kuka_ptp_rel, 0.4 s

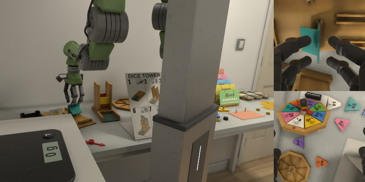R joints 74 -44 74 99 125 141 -117, 174 -530 314, 9 -33 -94, -97 18 -16, 126, tips 18 -74 147, 18 74 147, -18 74 147, -18 -74 147. L joints -24 2 36 57 142 114 -20, 495 17 92, 3 0 -100, 99 -11 3, 24, tips 19 20 147, 18 -20 147, -18 -20 147, -18 20 146. Torso joints 847. Base. Camera -418 687 460, 59 -77 -26, -78 -62 6

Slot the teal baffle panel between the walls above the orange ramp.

L: PTP_REL {A1 -0.11, A2 0.79, A3 -2.40, A4 -0.74, A5 1.74, A6 -3.77, A7 2.09}
